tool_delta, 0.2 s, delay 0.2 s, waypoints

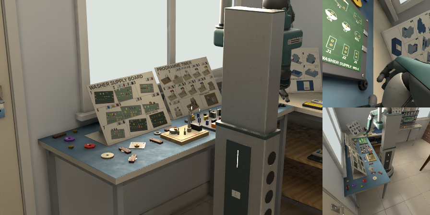R 718 810 2635, 38 92 4, -10 0 100, 20, tips 16 23 106, 17 72 108, 6 44 75. Base. Camera 1625, 0 31 95, 100 1 0

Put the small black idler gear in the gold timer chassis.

R513510526490479481499t500500500i500499499m500500500 B500500500
